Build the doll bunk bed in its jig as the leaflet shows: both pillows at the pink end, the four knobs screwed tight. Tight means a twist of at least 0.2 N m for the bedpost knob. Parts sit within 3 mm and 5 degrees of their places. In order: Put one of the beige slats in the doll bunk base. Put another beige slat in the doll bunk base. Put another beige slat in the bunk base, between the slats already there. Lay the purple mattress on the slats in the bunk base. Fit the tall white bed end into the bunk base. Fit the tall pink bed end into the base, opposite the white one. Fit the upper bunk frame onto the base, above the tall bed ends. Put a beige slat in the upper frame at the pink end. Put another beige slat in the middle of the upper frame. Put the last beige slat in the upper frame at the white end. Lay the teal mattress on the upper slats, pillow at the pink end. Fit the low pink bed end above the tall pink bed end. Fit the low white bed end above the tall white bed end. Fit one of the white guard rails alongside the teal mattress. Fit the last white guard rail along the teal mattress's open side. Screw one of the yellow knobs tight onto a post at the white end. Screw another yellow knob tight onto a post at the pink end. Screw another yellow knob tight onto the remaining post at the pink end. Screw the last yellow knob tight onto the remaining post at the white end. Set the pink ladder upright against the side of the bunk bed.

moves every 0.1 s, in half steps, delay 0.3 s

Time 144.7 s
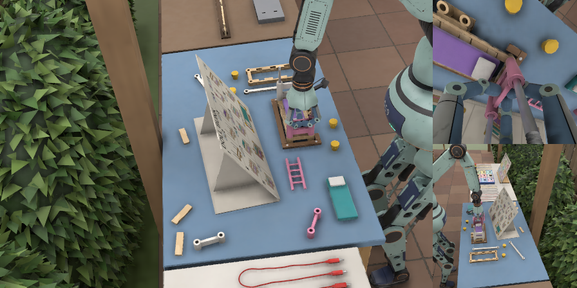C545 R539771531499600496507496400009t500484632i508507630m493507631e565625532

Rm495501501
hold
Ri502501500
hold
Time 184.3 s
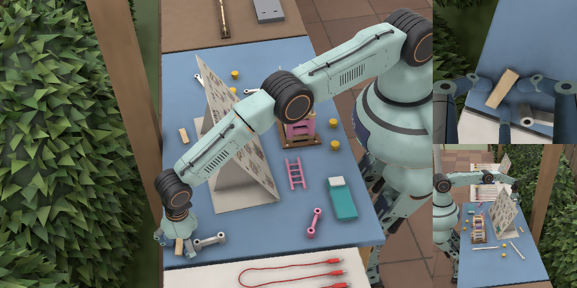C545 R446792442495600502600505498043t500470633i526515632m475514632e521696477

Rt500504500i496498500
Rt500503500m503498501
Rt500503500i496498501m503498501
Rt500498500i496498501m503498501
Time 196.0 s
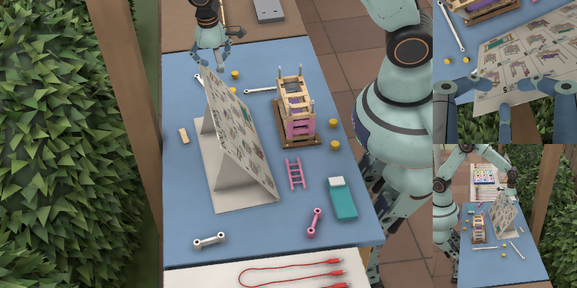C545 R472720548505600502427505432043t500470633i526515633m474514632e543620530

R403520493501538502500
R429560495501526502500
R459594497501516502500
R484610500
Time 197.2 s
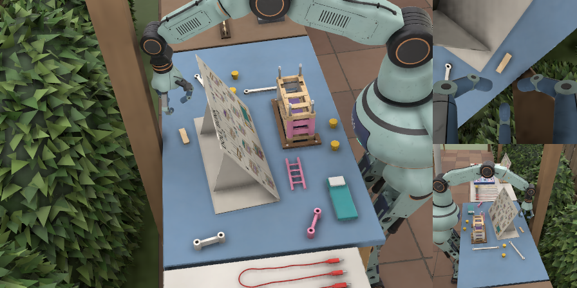C545 R441761546506600501405506468043t500470633i526515633m474514632e515663532

R498546501
R500522500
hold
hold
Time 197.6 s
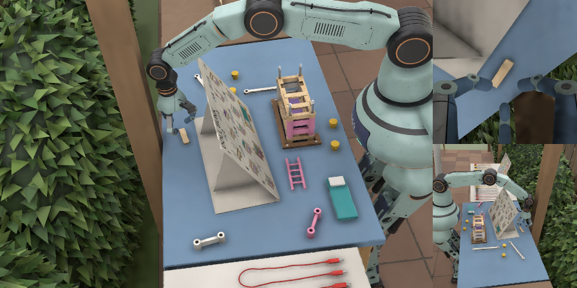C545 R441779546506600501405506468043t500470633i526515633m474514632e512674532

hold
R504512502500502500500
R507526502500504500500
R505540503500504500500
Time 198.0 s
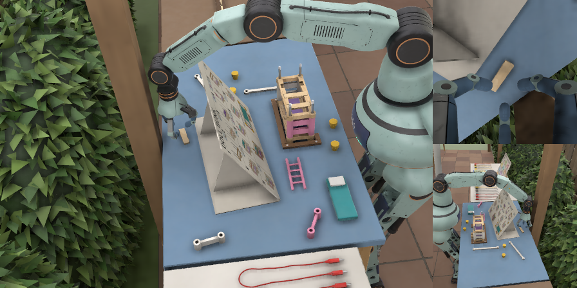C545 R441781546505600501405505468043t500470633i526515633m474514632e512674532

R504546502500504500500
R501540502
R500526500
R500512500
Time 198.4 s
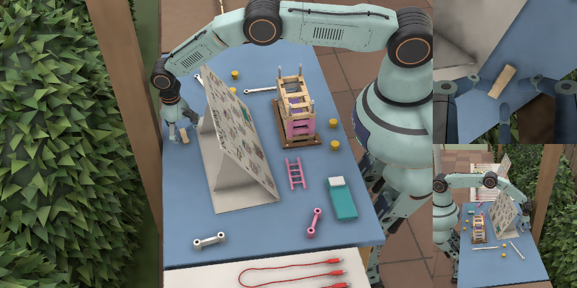C545 R442787546505600501405506471043t500470633i526515633m474514632e512677533

R500504500
hold
hold
Rt500506500i496498501m504498501
hold
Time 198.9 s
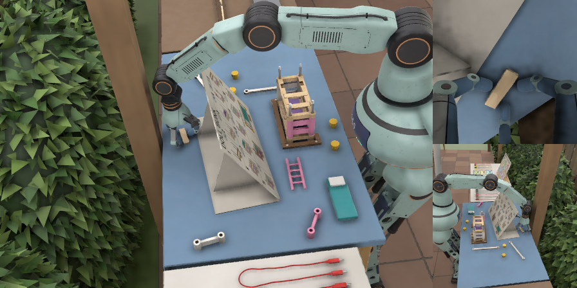C545 R442791546505600501404505471043t500470633i526515632m474514632e511682533

hold
Rt500503500i496498500m504498500
Rt500503500i496498500m505498500
Ri496498500m504498500
Rt500498500i496498500m504498500
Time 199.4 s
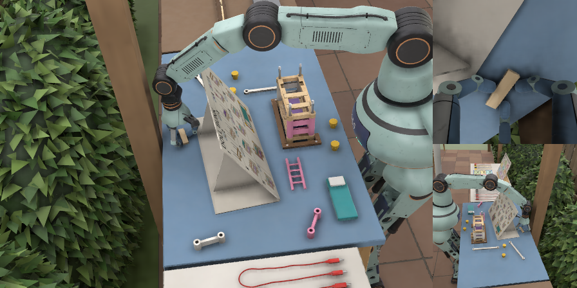C545 R442791546505600501404505471033t500476633i522513633m478512633e511682533

Ri496497500m499500500
Ri496497500
Ri496497500
Ri496497501
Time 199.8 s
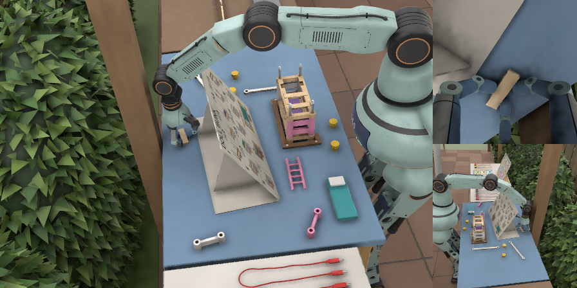C545 R442791546505600501404505471027t500476633i517511632m482511632e511682533

R500502500t500503499i499499499m502499499
Rt500505498i498498498m505497498
Rt500507497i496497496m507496496
Rm506496497
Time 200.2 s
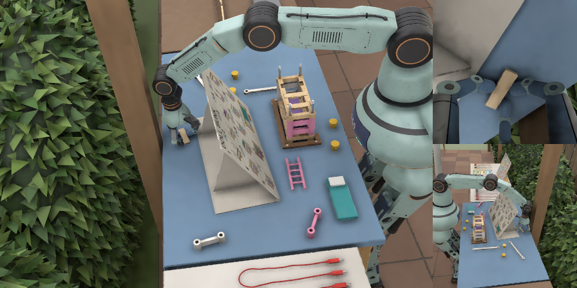C545 R442791546505600501404505471026t500475633i514508633m481511632e511682533

Rt500507497i495495496
Rm502496499
hold
Ri496494497
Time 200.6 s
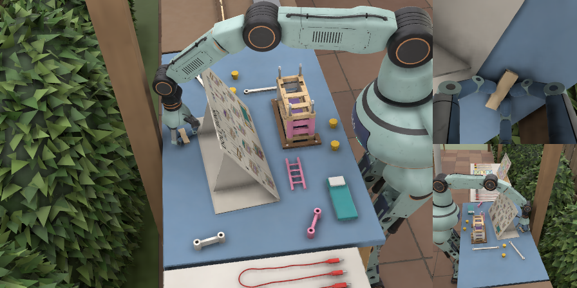C545 R442792546505600501404505471021t500477632i513509631m486510630e511682533

R500496500
R500486500
R500472500
R500458500
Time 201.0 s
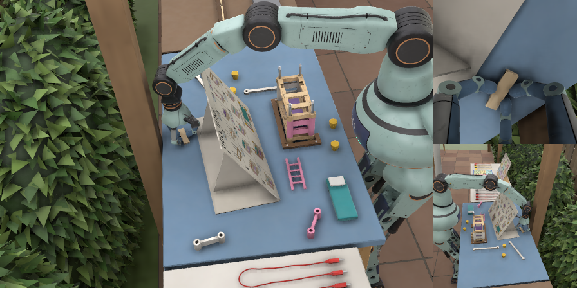C545 R442791546505600501404505471020t500477632i512509631m486510631e511681533

R500436500i498493496
R501416502
R501400502
R502396499
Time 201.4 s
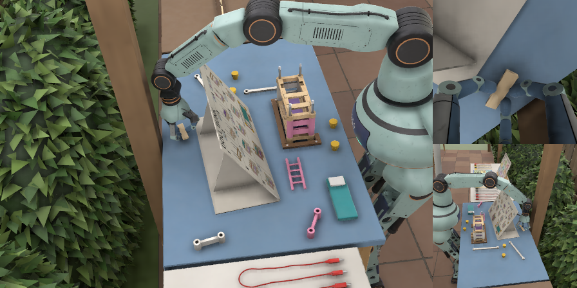C545 R442782546505600501404505471020t500477632i512509631m486510631e512674533

R502394499
R500392500i498493497m500496499
R500396500
R500396500
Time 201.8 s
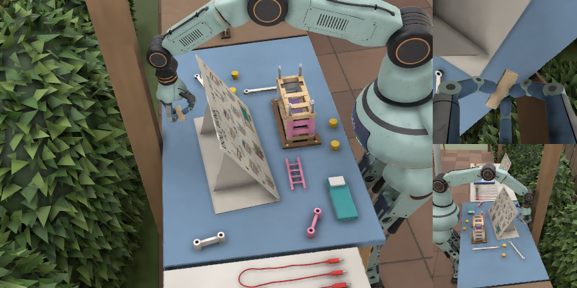C545 R442760546505600501404505471020t500477632i512509631m486510631e517659532

R501394502
R501392502
R512398503500496500500
R533406507500486500500
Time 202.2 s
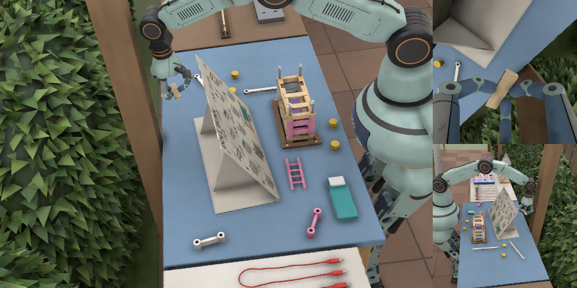C545 R442737547505600501404505471020t500477632i512509631m486510631e521648532

R561434513500476497500
R585472520500466497500
R596508521500460497500m499496500
R600526523502458499500
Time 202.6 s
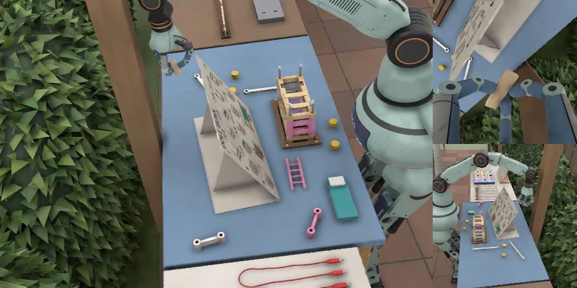C545 R449718548505600502408505462020t500477632i512509631m486510631e530634531

R599532521502458499500
R600534523500458497500
R600534523500458497500
R600534523502460499500
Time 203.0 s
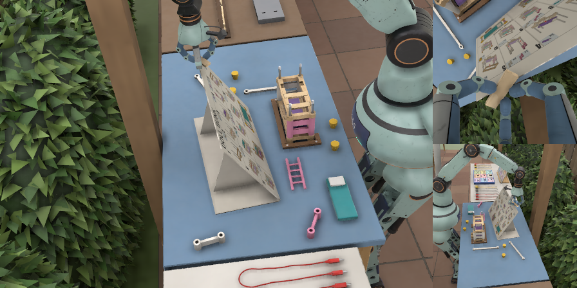C545 R471722552504600504424505436020t500477632i512509631m486509631e544620531

R599534521502460499500
R600534520502458499500
R597534520502458499500
R600534523502458496500
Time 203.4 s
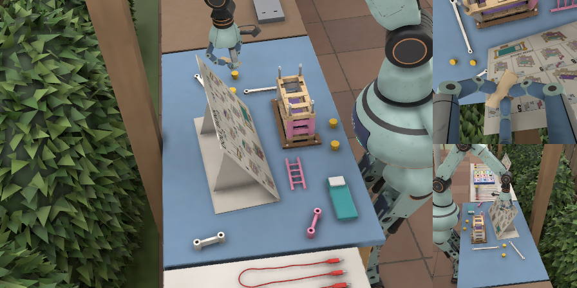C545 R492729557503600505447506415020t500477632i512509631m486509632e555612532

R600534523502460496500m499495499
R597534522502460499500
R596542521502460499500
R589552519502462499500
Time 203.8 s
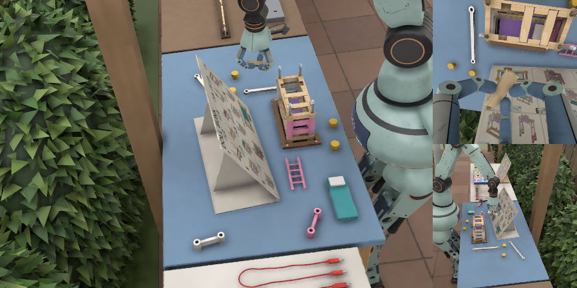C545 R514736561502600507475507403020t500477632i512509631m486509632e564607533

R572564517502470499500
R550574511502480499500i496496497m504497497
R528570506502488499500
R510550503
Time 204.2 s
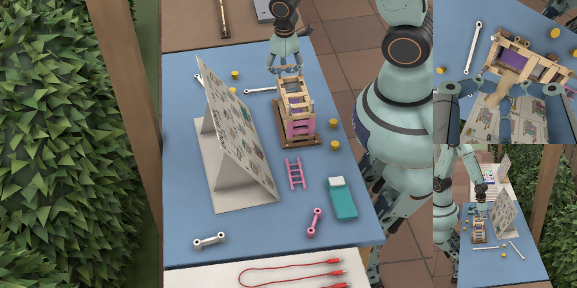C545 R533747565500600507502507400020t500477632i511509631m485509632e565607537

R503530500
hold
hold
hold
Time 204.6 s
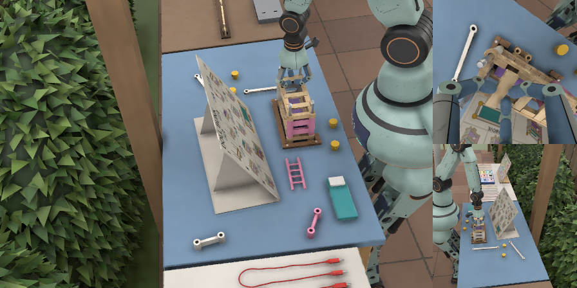C545 R536759566500600508507508401018t500478632i510509631m488509631e557613543

Ri499495497m501496498
R502502499502500499500
R503508500505498493500
R502510503507498492500
R500510503
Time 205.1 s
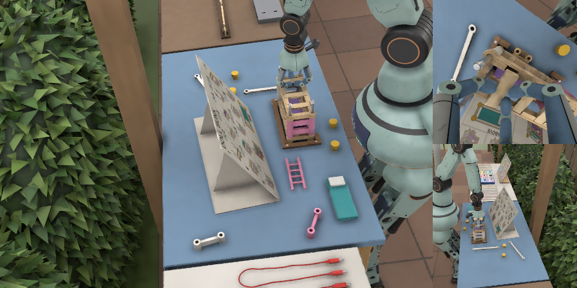C545 R536759566500600508507508401018t500478632i510509631m488509630e556613543

R496506501
R496502501501500502500
R497502500501500504500
R497502500501500507500
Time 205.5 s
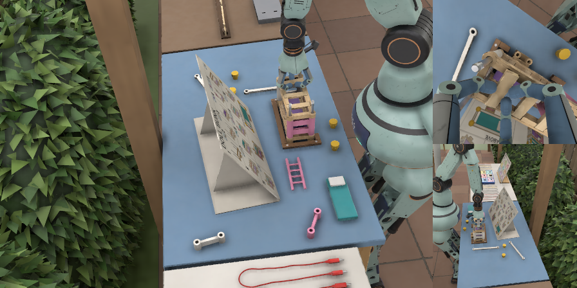C545 R537761566504599511509511401018t500477632i510509630m488509630e554615543

R499502498499500506500
R500502497
R502502496498498501500
R502502496497498500500
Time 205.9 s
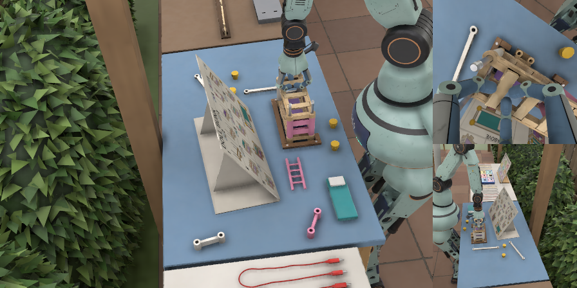C545 R536761566500599512508512401018t500478632i510509630m488509630e554615544

R502502499494500499500
R503506500492500499500
R501506502492500499500
R501506502492500499500
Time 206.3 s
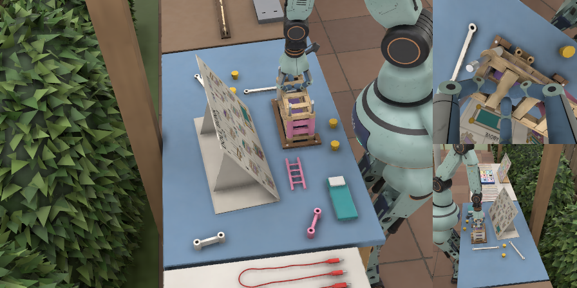C545 R536762566499599510509510401018t500477632i510509630m488509630e554615544

R498506501492500499500
hold
hold
hold
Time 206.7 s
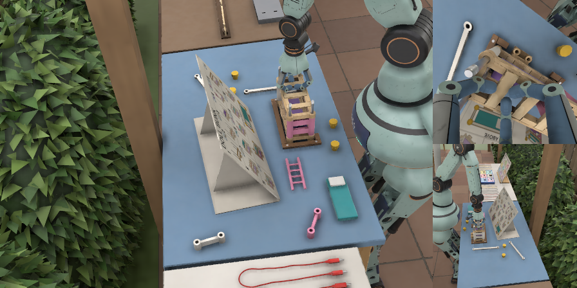C545 R537763566500600504509504400018t500477632i509509630m488509630e554616547

Rt500494503i498497501m502498501
Rt500493503i500495501m501496501
Rt500493504m501495501
Rt500494502i500495500m501495500
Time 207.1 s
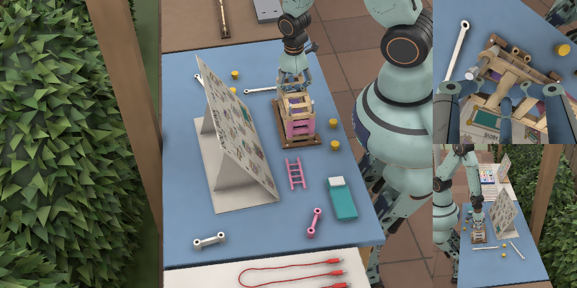C545 R537763566500600502509502400018t500477632i510509630m488509630e554616547

R500504503t500495501i499496500
Rt500496500m502498500
hold
hold
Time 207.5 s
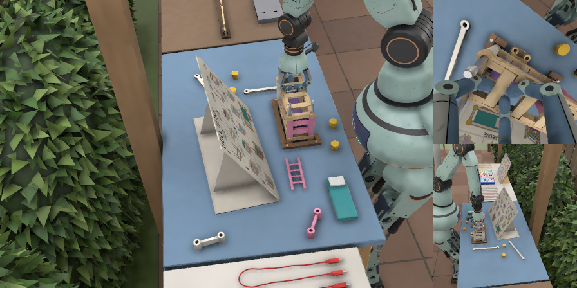C545 R537763565500600502509502400018t500471635i509506631m489505631e554616547

Rt500504500i497499501m504501501
Rt500506499i497500500m504502500
Rt500507498i497500500m505502500
Rt500503499i497499500m504501500
Rt500501500i499498501
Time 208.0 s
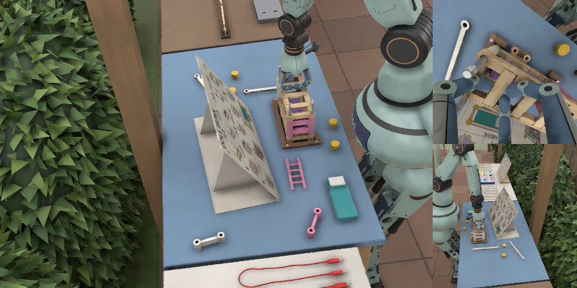C545 R537762566500600502509502400017t500472635i508506632m490506632e554616547

R499500498t500499500i500499500m499499500
R499496496t500498500i501500499m497500499
R500488497t500496500i503502499m495501499
R500480497t500494500i505503500m494503500
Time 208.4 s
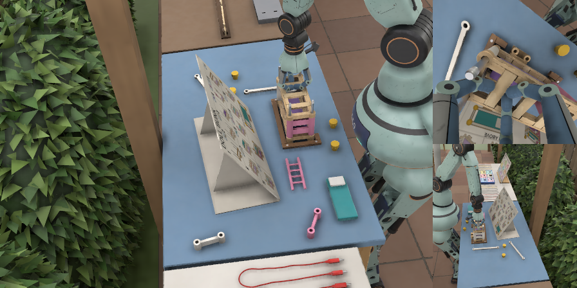C545 R537762566500600502509502400015t500474634i507507633m493507633e554616547

R502472499t500491502i517509501m484508501
R500464500t500497499i516507501
R498448501t500502498
R500430500t500504498m495502500
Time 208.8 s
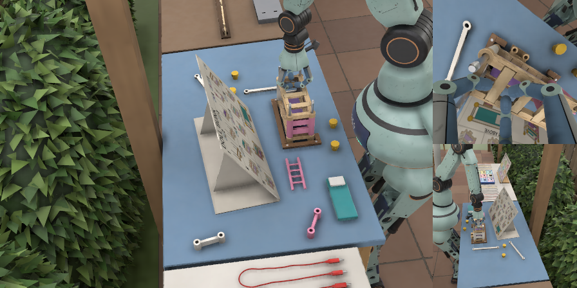C545 R537758565500600502509502400028t500467635i513510632m486510632e558613544

R503424500t500503499
R501428502m499500500
R500448500
R500466500
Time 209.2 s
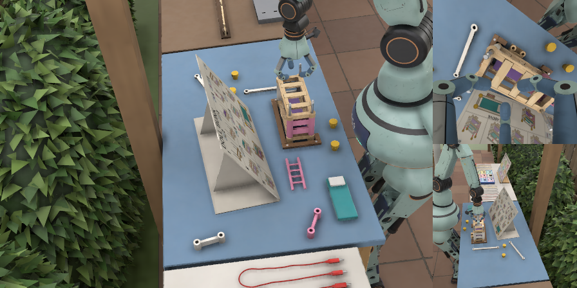C545 R537744565500600503509503400044t500469633i525515633m475515633e570605537

R500484500
R498494501
hold
hold
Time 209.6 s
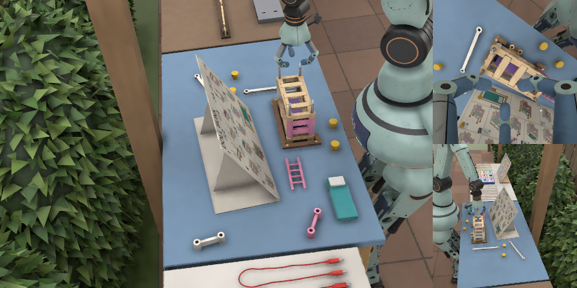C545 R537736565500600502509502400044t500470633i525515633m475515633e577602532

B499500500
B490501500
B477502499
B467502499
B468502499
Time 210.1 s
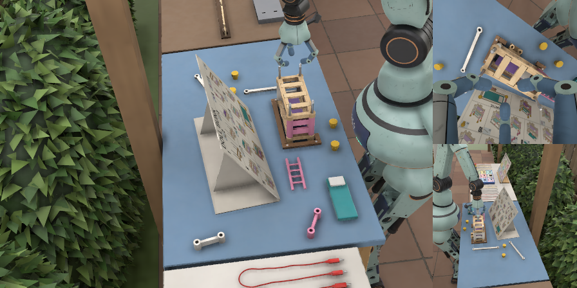C545 R537736565500600502509502400044t500470633i525515633m475515633e578602532

B480501500
hold
hold
hold
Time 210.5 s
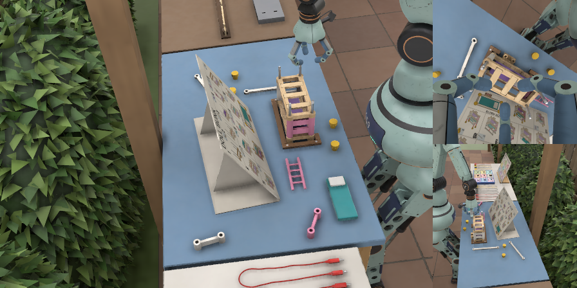C545 R551736566500600502509502400044t500470633i525515633m475515633e590602532

hold
hold
hold
hold
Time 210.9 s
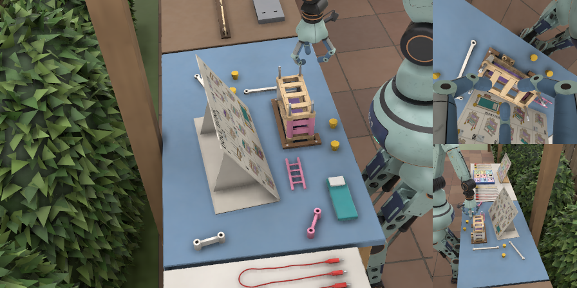C545 R549736566500600502509502400044t500470633i525515633m475515633e589602533

hold
R500498500
Re511508491
Re519516485
